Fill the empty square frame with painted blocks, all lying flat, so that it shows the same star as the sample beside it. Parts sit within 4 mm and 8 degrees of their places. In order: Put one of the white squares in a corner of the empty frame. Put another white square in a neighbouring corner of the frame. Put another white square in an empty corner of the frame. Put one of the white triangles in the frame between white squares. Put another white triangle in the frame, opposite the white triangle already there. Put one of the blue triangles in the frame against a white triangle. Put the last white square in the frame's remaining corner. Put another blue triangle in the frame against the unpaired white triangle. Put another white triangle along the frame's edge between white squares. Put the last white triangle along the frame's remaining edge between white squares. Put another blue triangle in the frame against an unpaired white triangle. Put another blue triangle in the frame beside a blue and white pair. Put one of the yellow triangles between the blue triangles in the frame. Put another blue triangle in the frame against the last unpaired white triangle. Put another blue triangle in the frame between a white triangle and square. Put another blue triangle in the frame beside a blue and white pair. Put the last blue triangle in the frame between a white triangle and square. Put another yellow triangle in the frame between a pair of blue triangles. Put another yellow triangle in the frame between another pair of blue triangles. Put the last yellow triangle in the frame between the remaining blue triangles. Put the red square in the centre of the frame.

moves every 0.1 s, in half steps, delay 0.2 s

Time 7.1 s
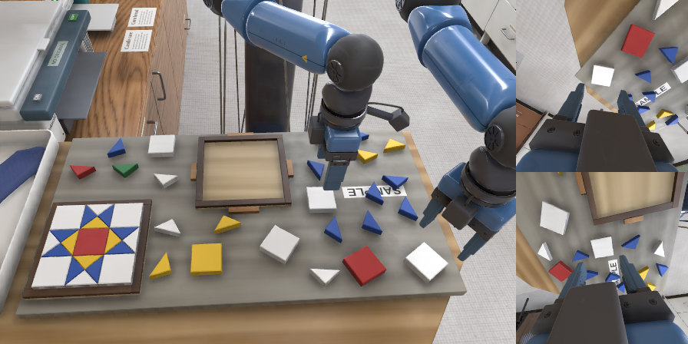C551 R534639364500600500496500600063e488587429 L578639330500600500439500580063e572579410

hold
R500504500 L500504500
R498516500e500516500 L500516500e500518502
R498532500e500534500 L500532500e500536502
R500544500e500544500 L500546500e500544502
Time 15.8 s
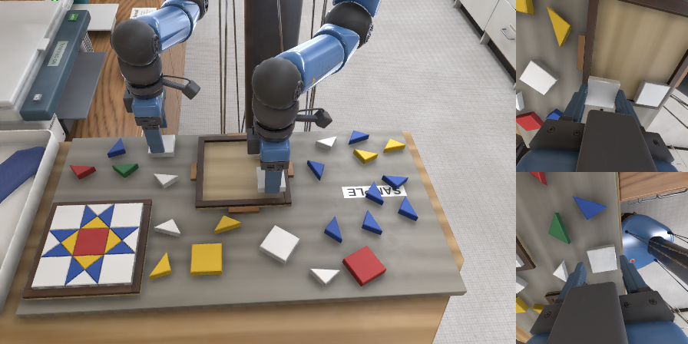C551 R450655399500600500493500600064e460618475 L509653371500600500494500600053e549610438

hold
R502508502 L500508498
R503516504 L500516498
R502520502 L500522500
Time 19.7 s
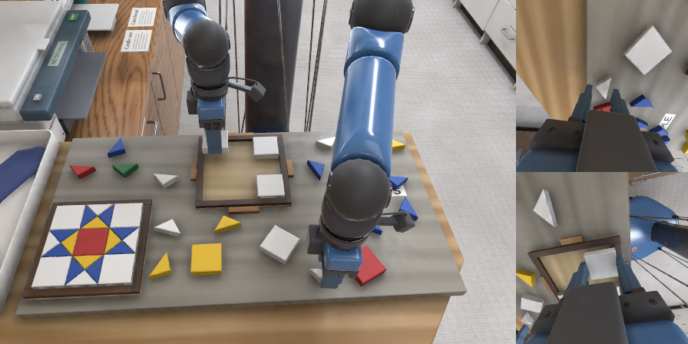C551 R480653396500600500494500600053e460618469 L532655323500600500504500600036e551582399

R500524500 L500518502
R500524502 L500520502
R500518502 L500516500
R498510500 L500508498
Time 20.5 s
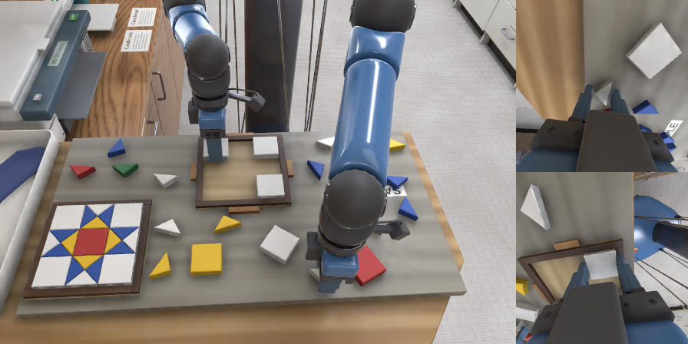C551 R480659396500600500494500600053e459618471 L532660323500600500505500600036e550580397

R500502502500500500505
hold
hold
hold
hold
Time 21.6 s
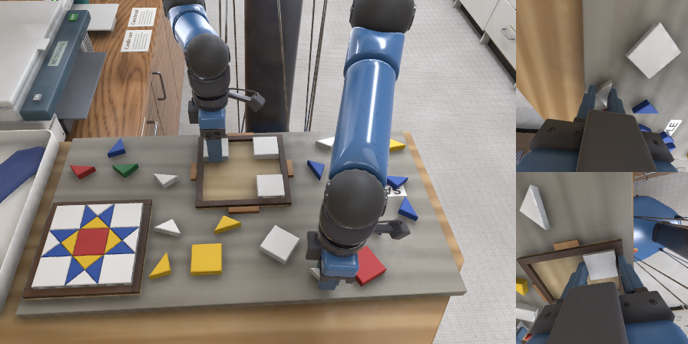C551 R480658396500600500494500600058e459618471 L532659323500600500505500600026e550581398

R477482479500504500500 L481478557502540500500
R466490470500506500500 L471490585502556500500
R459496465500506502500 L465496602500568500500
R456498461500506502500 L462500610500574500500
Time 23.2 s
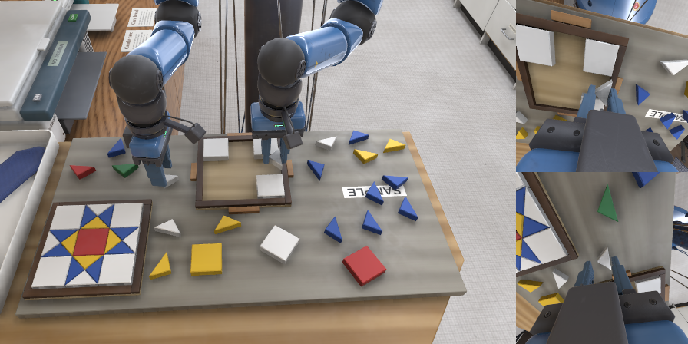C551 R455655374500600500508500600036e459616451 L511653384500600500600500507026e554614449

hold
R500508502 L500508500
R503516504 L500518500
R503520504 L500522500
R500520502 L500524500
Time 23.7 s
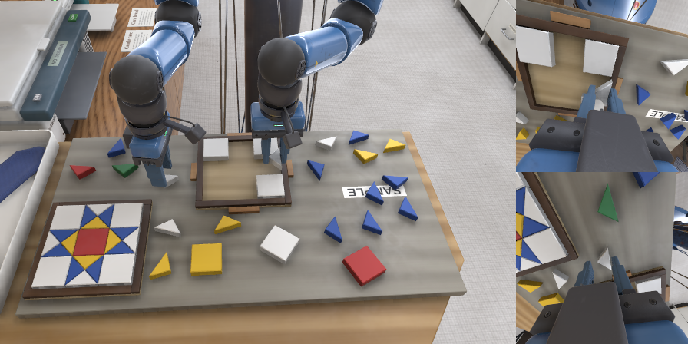C551 R455655374500600500508500600036e459616451 L511653384500600500600500506026e554614449

R500516500 L502518500
R500510500 L502510500
L502504500
R500500500
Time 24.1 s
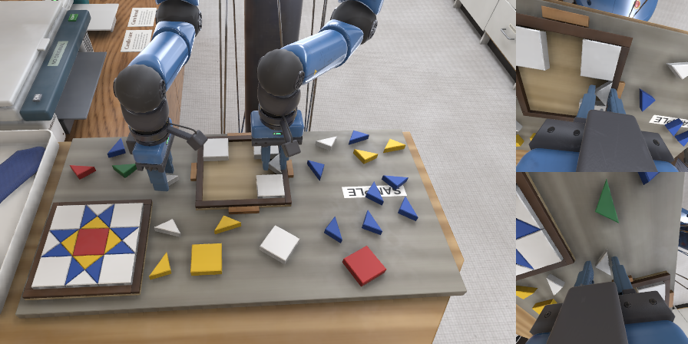C551 R456660375500600500508500600036e459616453 L511658384500600500600500506026e554615450

L500502502
R500498500500500500486 L500502502502500500510
L500502502502500500506
R500500500
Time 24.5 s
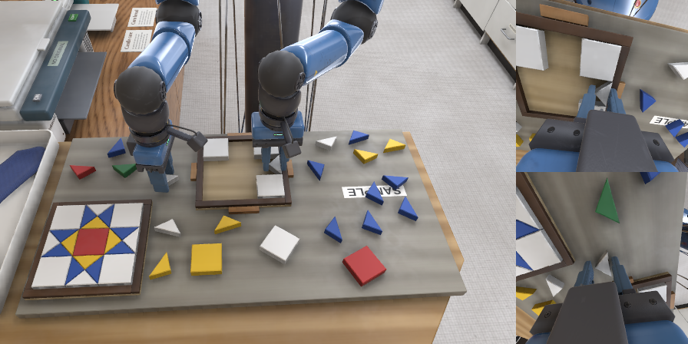C551 R456661374500600500508500600036e459616453 L512659384500600500600500506026e555615450

hold
hold
hold
hold
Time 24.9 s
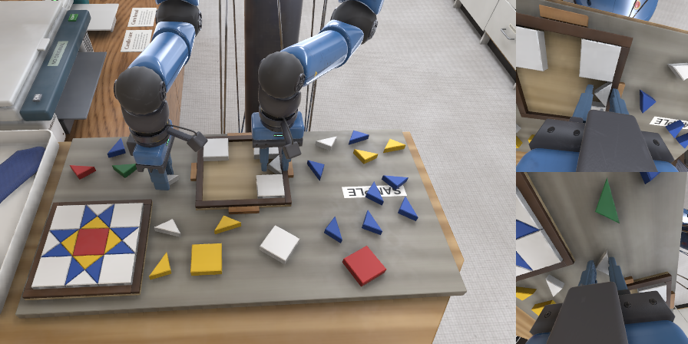C551 R455661374500600500508500600025e459616453 L512659384500600500600500506032e554615450

hold
R500482500 L500486500
R500464502 L502474498
R504460501500490500500 L509474493
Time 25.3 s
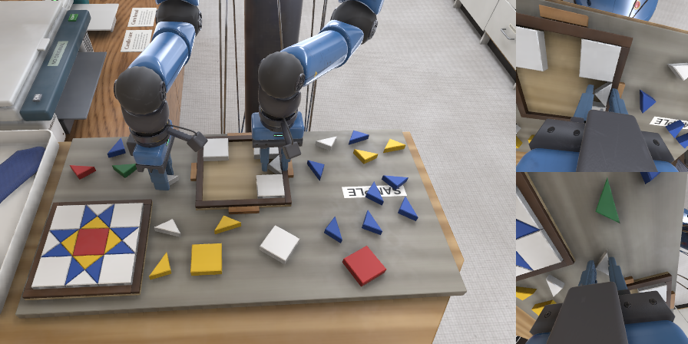C551 R456660374500600500508500600025e459616453 L512659384500600500600500506032e554615450

R511468505500476500500 L522478485500496500505
R521478507500454502500 L542484468500490500500
R532488510500434502500 L558492454500488500500
R538496513502422500500 L571496444500486500500
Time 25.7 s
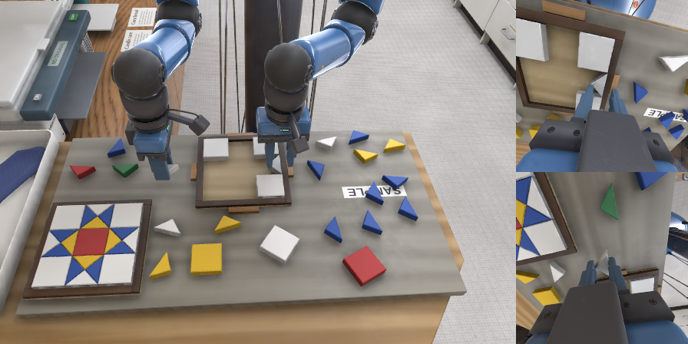C551 R457652375500600500495500600025e459616452 L515654382500600500600500508032e554614449

R540498515502416500500 L579498441500484500500
R540500515500412500500 L581500441500484500500
R540500515500410500500 L579500439500484500500
R540500515500410500500 L579500439498484498500
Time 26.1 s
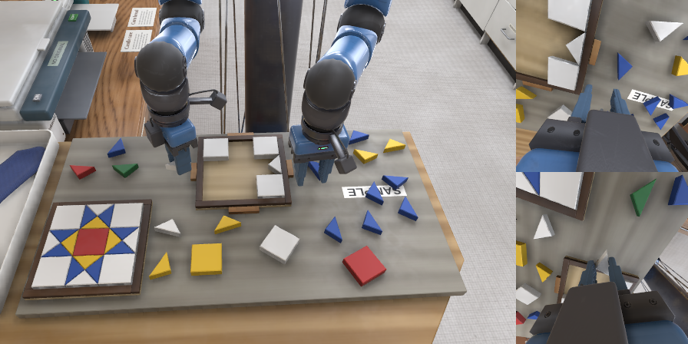C551 R465651378499600500438499579025e460616454 L531653369500600501598500519037e557613443

R538502513502414500500 L579502441498484498500
R534504512502424500500 L570506448500486500500
R530506510500436498500 L557508456500488500500
R519506508500456498500 L538508471498492498500
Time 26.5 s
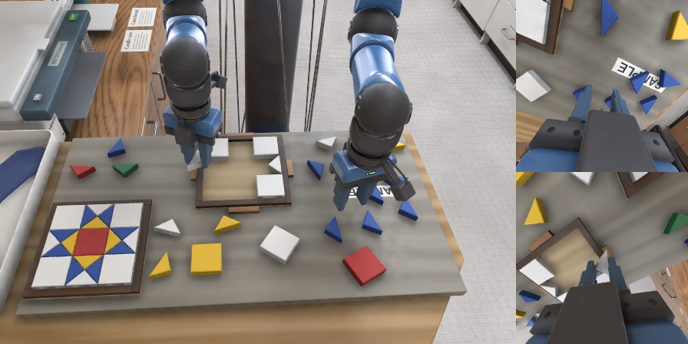C551 R474652381499600500403499524025e462617456 L548654356500600500595500531037e561610434

R511504505500474500500 L522504483498494498500
R504502503500488500500 L509500493
hold
hold
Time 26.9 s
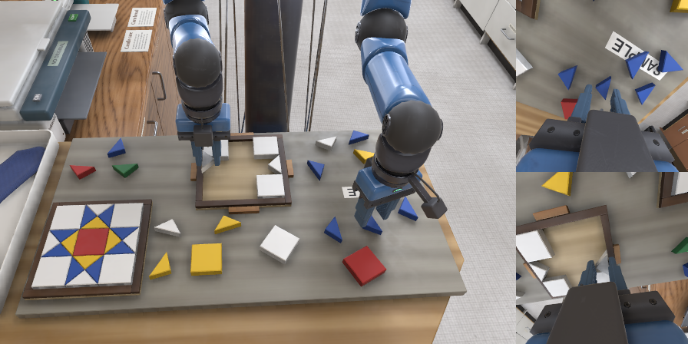C551 R478653382500600500400500494025e462617457 L556655350500600500593500537037e563608429

hold
hold
R500508500 L500508500
R500518500500502500500 L498516500
R500524500 L498520502
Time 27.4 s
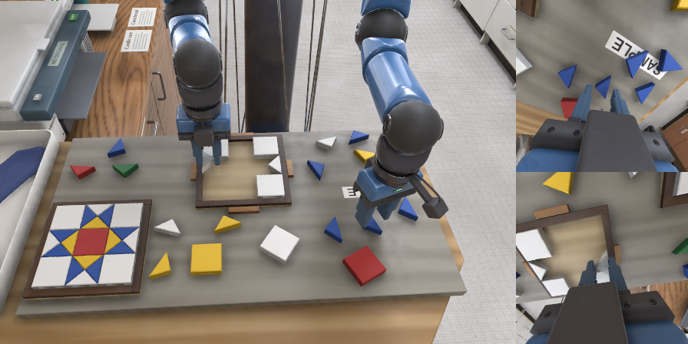C551 R478653382500600500400500494025e462617457 L556655350500600500593500537037e564608429

R500524500 L500520500
R498518502 L500516500
R498510500 L500508500
hold
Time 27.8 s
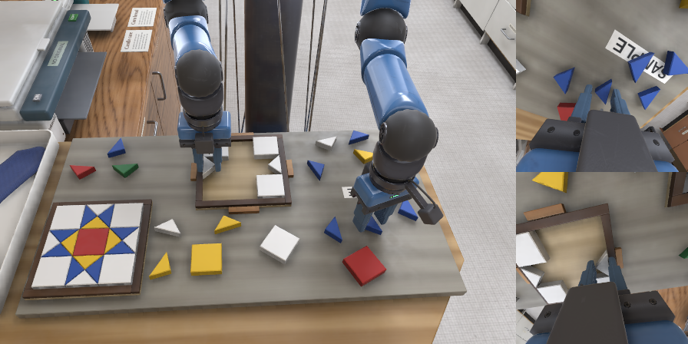C551 R478659382500600500400500495025e462617458 L556660350500600500593500537037e564608429

hold
R500502500500500500510 L500500500500502500486
R500502500500500500506
hold
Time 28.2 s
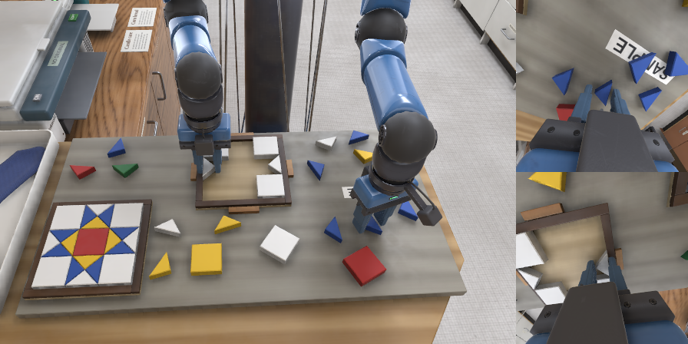C551 R478659382500600500400500495025e462617459 L556660350500600500593500537037e564608429

L500500500
hold
hold
hold
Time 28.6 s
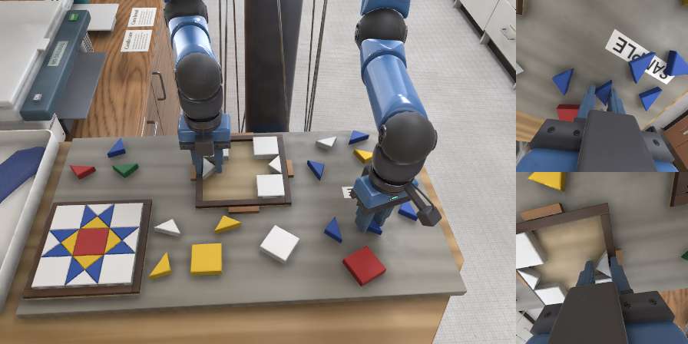C551 R478660382500600500400500495031e462617459 L556660350500600500593500536026e564608429

hold
R500486500 L500482500
R498474500 L498466502500498500500
R490470497500502500500 L487462506500492500500
R477476495500504500540 L470468514502486500500
R457482492500504500540 L441478528502472500500
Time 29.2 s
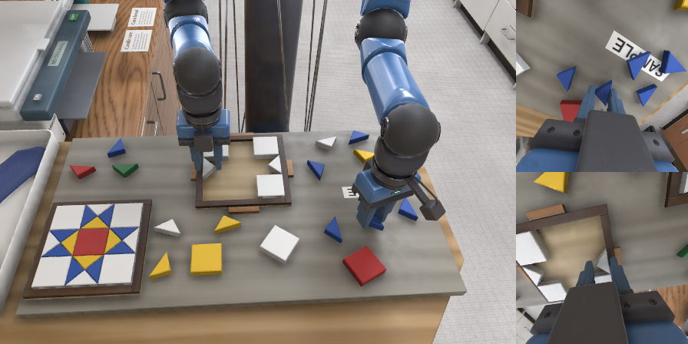C551 R478657382500600500400500495031e462617458 L556657350500600500593500536026e563608429

R438488488500506500540 L415488540500460500500
R425494486500510500540 L397496548500452500500
R419496483500510500540 L390498551500448500500
R417496483500510502540 L388500553500446500500
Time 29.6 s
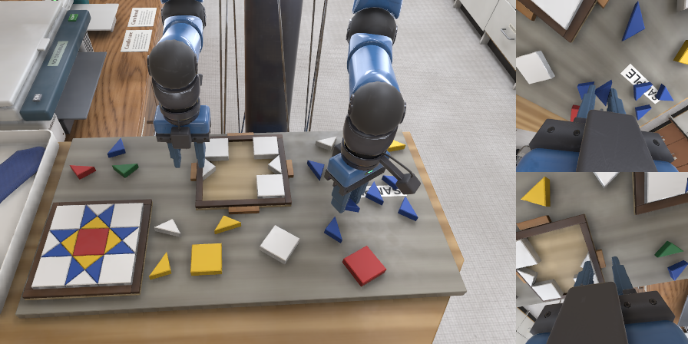C551 R467652380500600500400500499044e461617457 L541652357500600500581500558026e560610433

R417496483500510502529 L388500553500446500500
R417498483500510502500 L388500553500444502500
R417496481500510502500 L390500553500444502500
R417496483500510500500 L388500551502446502500
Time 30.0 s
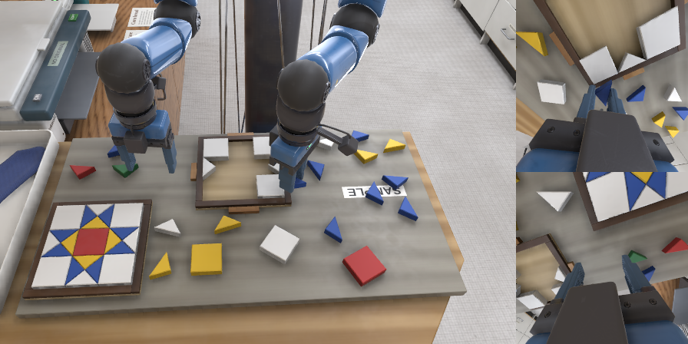C551 R451652377500600500400500506071e458616453 L519652368501600499555500583026e552611438

R419496483500510500500 L390502551502446500500
R427498486500508502500 L401504546500452500500
R442498488500508502500 L420506537500462502500
R460496491 L445504526500472502500
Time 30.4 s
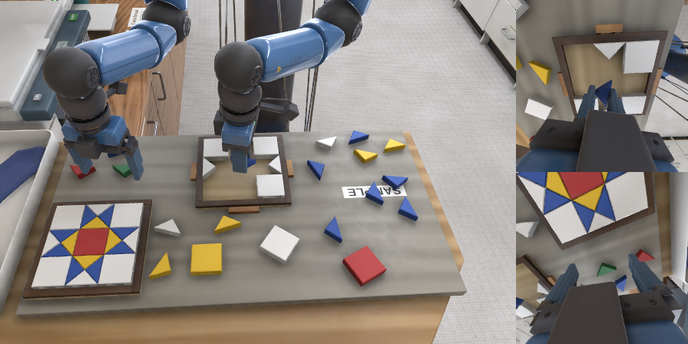C551 R430651372500600500401500515094e453615446 L492652381501600500512500599026e543609440

R477496495 L468502514500482502500
R492498497 L487500506
R498500500500502500500 L498500502500498500500
hold
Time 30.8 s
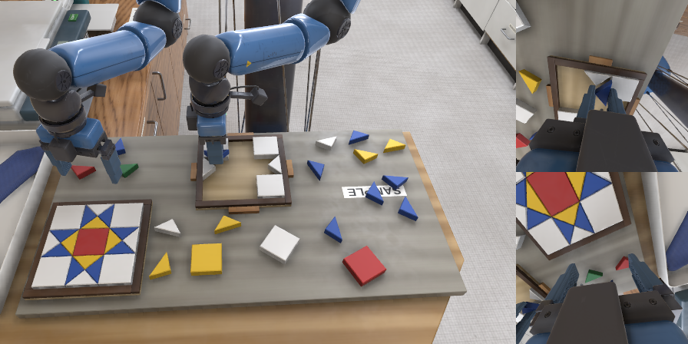C551 R422651370500600500402500517094e450613443 L481653386500600500494500600026e538608440

hold
hold
L500506500
L500512500
L500516500
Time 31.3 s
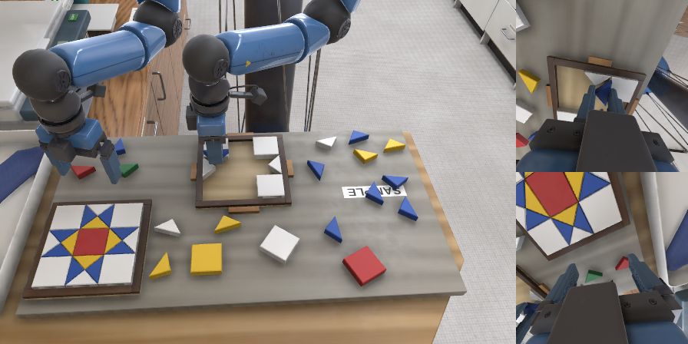C551 R422651371500600500402500518094e449613442 L481653386500600500494500600026e538608441

L500516500
L498512502
L498508502500502500510
L500504500500502500506
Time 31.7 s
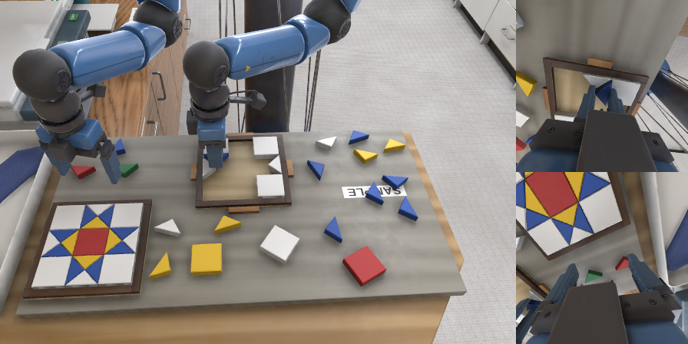C551 R422651371500600500402500518094e449613443 L481656386500600500494500600026e538608441

L500500500
hold
hold
hold
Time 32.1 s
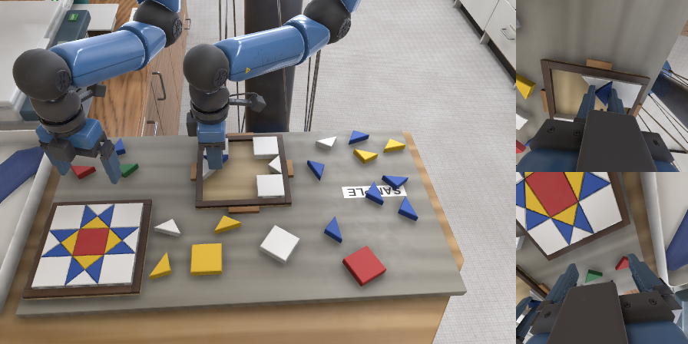C551 R422651371500600500402500518094e449613443 L481657386500600500494500600026e538608441

hold
hold
L500492500
R502500500498500500469 L502484500
R515500494 L514480498
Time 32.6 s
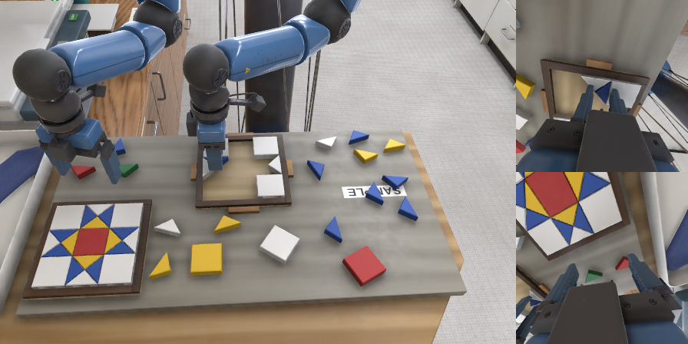C551 R422651371500600500402500518094e449613443 L481657386500600500494500600032e538608441

R533500490500504500500 L532482496500500500505
R560502480500508500500 L564488493500502500500
R587504470500510500500 L592494492500504500500
R608504463500512500500 L610498489500506500500
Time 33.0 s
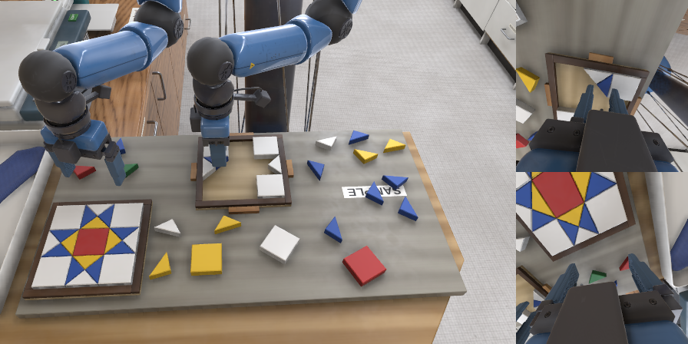C551 R426651369500600500402500519094e450613443 L484654385500600500494500600032e539609441

R616504460500514500500 L617500486500506500500
R618504460500514500500 L621502486500506500500
R615504458500514498500 L621500488500506498500
R615504458500514498500 L619500488500506498500
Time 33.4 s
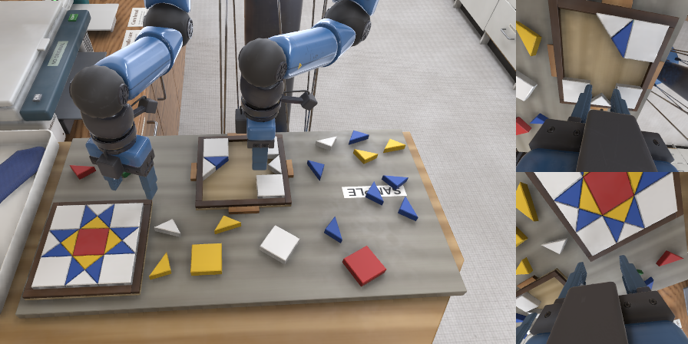C551 R444652363499600500404499527063e456612439 L503653383500600500498500600037e551613446

R616504460500514498500 L619500486
R618504460498514498500 L621500486500504500500
R617504458498514500500 L621502486500506500500
R617504458500514500500 L621504486500506498500
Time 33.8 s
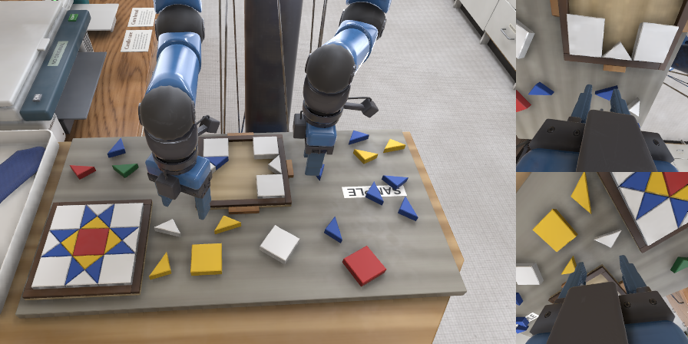C551 R473654353499600500408499539063e464609430 L533653380499600500502500600037e561616452

R615504458500514498500 L619506486500506498500
R602504464498512498500 L605506488500506498500
R583502471498510498500 L587508490500504498500
R556500478500506498500 L559506492
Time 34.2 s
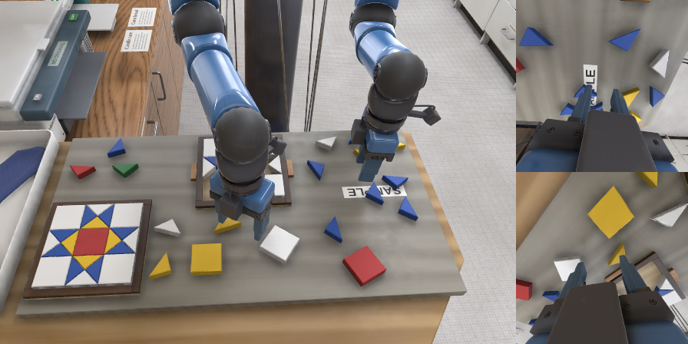C551 R499655344499600501412499548063e475601419 L560654377499600500507500600037e566616454

R533500488500504498500 L536504495500502498500
R513500494 L516500498
hold
hold
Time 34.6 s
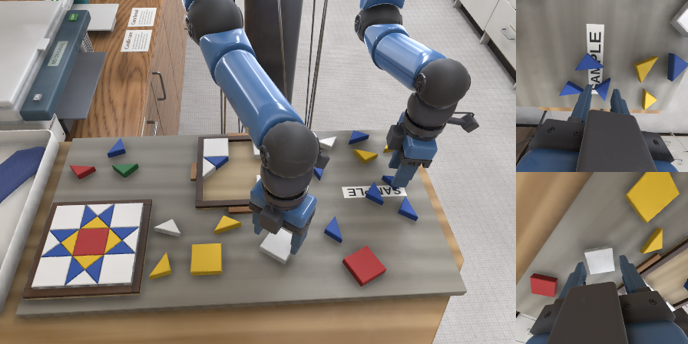C551 R513655339499600500415499553063e483594413 L574655375499600500509500600037e569616452

R500498500
hold
hold
R500506502
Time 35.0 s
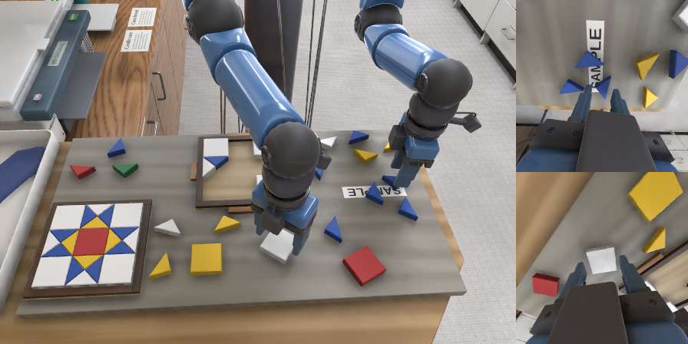C551 R513655339500600500415500553063e483594413 L575655375500600500509500600037e569616452

R499514504500502500500
R499520504
R500522500
R500516500 L500500500
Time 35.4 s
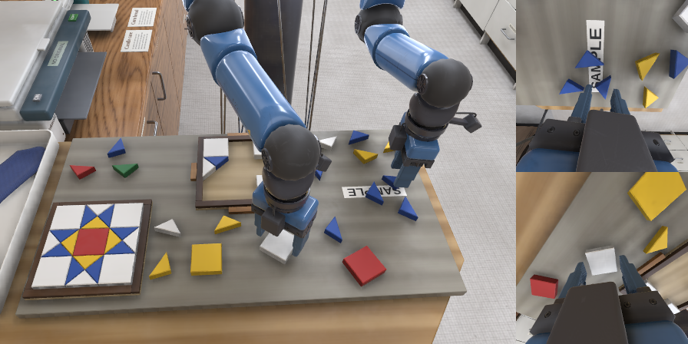C551 R513657339500600500416500554063e483594413 L575655375500600500509500600037e569616452

R500508500
R500504500
hold
hold
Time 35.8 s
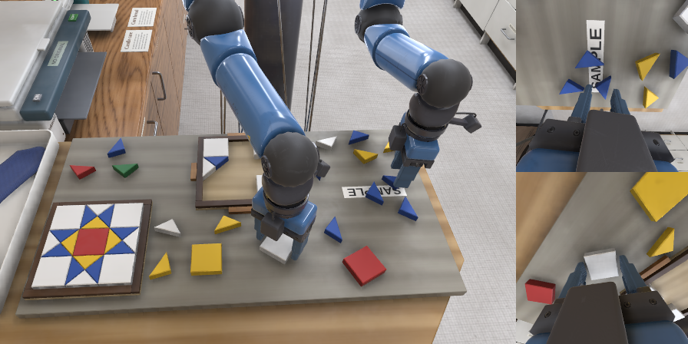C551 R513661339500600500416500554063e483594413 L575655375500600500509500600037e569616452

R500498500500500500486
hold
hold
hold
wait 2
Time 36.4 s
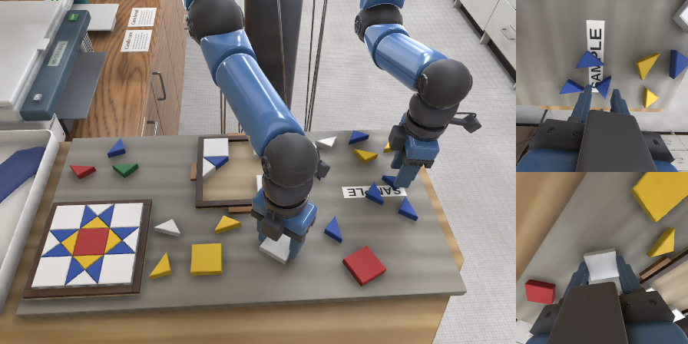C551 R513661339500600500416500554053e483594412 L575655375500600500509500600037e569616452

R500482502
R498466502
R489462512500510500500
R473466526500522500500
R450478547500540500500
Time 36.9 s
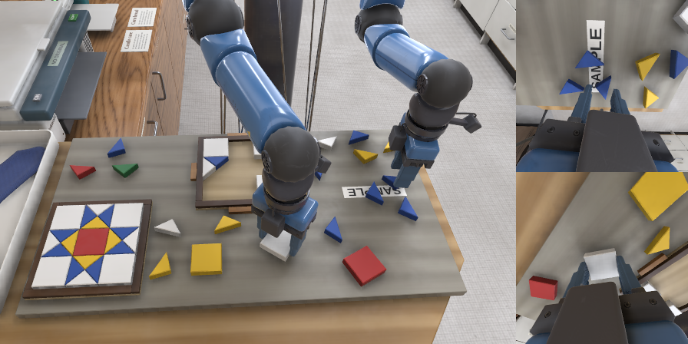C551 R513657339500600500416500554053e483594413 L575655375500600500509500600037e569616452

R430488568500560500500
R416496582500574500500
R409500589502578500500
R418506582502570502500
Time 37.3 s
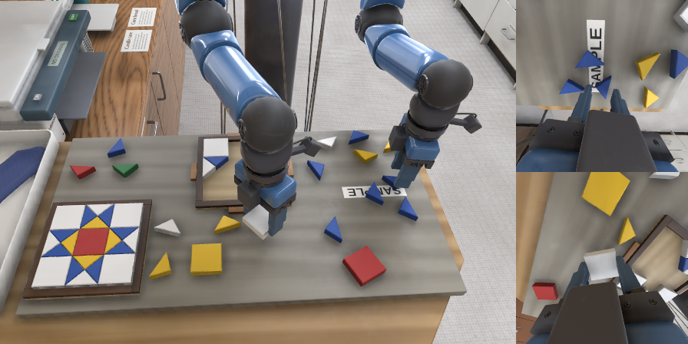C551 R503652349500600499435501576053e476604424 L575655375500600500509500600037e569616452

R432508566502558502500
R454508545502542500500
R473508528500526500500
R487504512500512502500
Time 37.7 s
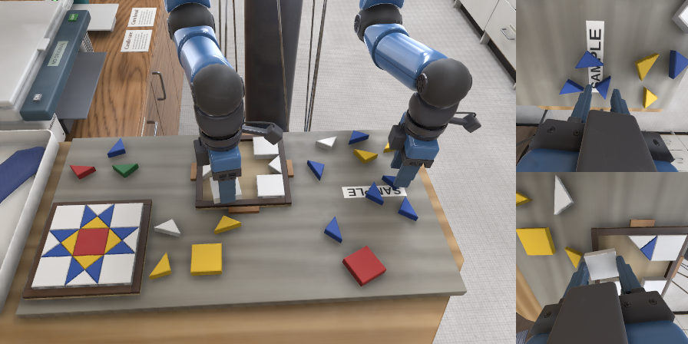C551 R486652366500600499482501598053e467613441 L574655375500600500509500600037e569616452

hold
hold
hold
hold
